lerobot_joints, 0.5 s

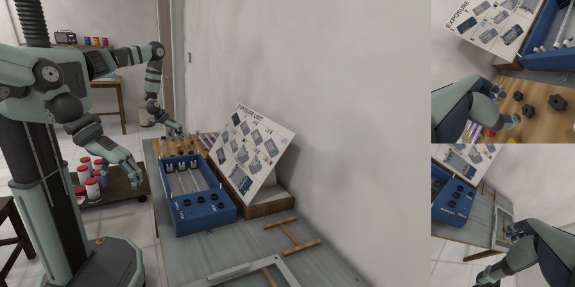R joints 139 56 37 134 51 24 -23, 443 -249 1059, 0 0 -100, 100 1 0, 81, tips 13 -8 104, 18 87 105, 3 87 105, -11 87 102. L joints 116 48 -21 126 -47 44 -73, 377 363 900, 15 2 -99, -98 -9 -15, 23, tips 13 -14 104, 12 -64 105, 5 -36 62, -8 -34 56. Torso joints 836. Base. Camera 741 -670 1376, -14 90 -42, 98 17 4
{"right_j1.pos": 138.6, "right_j2.pos": 55.5, "right_j3.pos": 36.8, "right_j4.pos": 134.3, "right_j5.pos": 51.1, "right_j6.pos": 23.5, "right_j7.pos": -23.0, "right_grip.pos": 100, "right_thumb_x.pos": 13.1, "right_thumb_y.pos": -8.1, "right_thumb_z.pos": 103.9, "right_index_x.pos": 17.7, "right_index_y.pos": 86.6, "right_index_z.pos": 105.1, "right_middle_x.pos": 3.1, "right_middle_y.pos": 86.8, "right_middle_z.pos": 105.3, "right_ring_x.pos": -10.7, "right_ring_y.pos": 86.7, "right_ring_z.pos": 102.4, "left_j1.pos": 115.9, "left_j2.pos": 48.5, "left_j3.pos": -21.1, "left_j4.pos": 125.8, "left_j5.pos": -47.5, "left_j6.pos": 43.9, "left_j7.pos": -72.7, "left_grip.pos": 29, "left_thumb_x.pos": 12.7, "left_thumb_y.pos": -14.4, "left_thumb_z.pos": 104.3, "left_index_x.pos": 12.5, "left_index_y.pos": -64.5, "left_index_z.pos": 105.1, "left_middle_x.pos": 5.1, "left_middle_y.pos": -36.3, "left_middle_z.pos": 62.4, "left_ring_x.pos": -8.4, "left_ring_y.pos": -33.7, "left_ring_z.pos": 55.6, "t1.pos": 836.4, "forward.pos": 0.0, "left.pos": 0.0, "turn_left.pos": 0.0}

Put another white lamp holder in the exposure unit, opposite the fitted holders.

{"right_j1.pos": 138.1, "right_j2.pos": 55.4, "right_j3.pos": 36.7, "right_j4.pos": 134.2, "right_j5.pos": 50.8, "right_j6.pos": 23.9, "right_j7.pos": -23.1, "right_grip.pos": 100, "right_thumb_x.pos": 13.0, "right_thumb_y.pos": -8.2, "right_thumb_z.pos": 103.9, "right_index_x.pos": 17.7, "right_index_y.pos": 86.7, "right_index_z.pos": 105.4, "right_middle_x.pos": 3.1, "right_middle_y.pos": 87.8, "right_middle_z.pos": 105.3, "right_ring_x.pos": -10.7, "right_ring_y.pos": 86.6, "right_ring_z.pos": 102.3, "left_j1.pos": 113.0, "left_j2.pos": 69.5, "left_j3.pos": -39.0, "left_j4.pos": 108.5, "left_j5.pos": -71.2, "left_j6.pos": 6.3, "left_j7.pos": -97.7, "left_grip.pos": 29, "left_thumb_x.pos": 12.6, "left_thumb_y.pos": -13.9, "left_thumb_z.pos": 104.2, "left_index_x.pos": 12.4, "left_index_y.pos": -65.2, "left_index_z.pos": 105.2, "left_middle_x.pos": 5.1, "left_middle_y.pos": -36.9, "left_middle_z.pos": 61.7, "left_ring_x.pos": -8.3, "left_ring_y.pos": -33.7, "left_ring_z.pos": 55.7, "t1.pos": 838.5, "forward.pos": 0.0, "left.pos": 0.1, "turn_left.pos": 0.0}
